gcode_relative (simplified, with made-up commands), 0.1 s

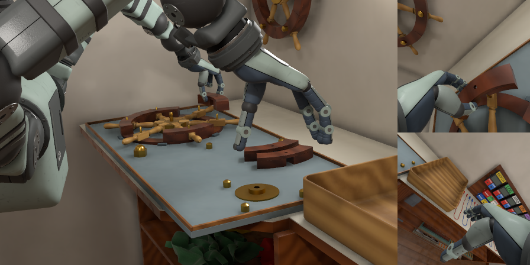R 441 -410 241, 0 1 -100, 100 7 0, 81, tips 13 -10 103, 18 89 104, 3 90 105, -11 90 102. L 496 504 101, 4 -4 -100, -87 -49 -2, 28, tips 13 -18 104, 20 -58 106, 5 -59 105, -9 -36 47. Base. Camera 267 -1051 438, 11 96 -27, 99 -14 -7

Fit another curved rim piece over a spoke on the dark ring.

T2 G91 G1 X-8.4 Y25.2 Z-0.4 A-0.4 B0.1 C5.5 S13.9
